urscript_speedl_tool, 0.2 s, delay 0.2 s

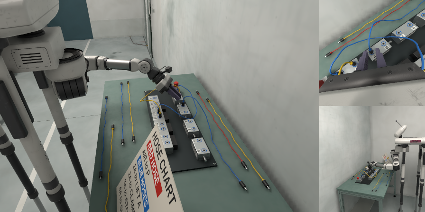R 84 547 923, 71 66 -24, -29 -3 -96, 22. Base. Camera 648, -1 55 84, 100 2 0

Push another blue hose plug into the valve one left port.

speedl(in_tool([0.117, 0.098, -0.078, 0.26, -0.95, -0.48]), a=5)
rq_move(203)
set_base([0.000, 0.000, 0.00])
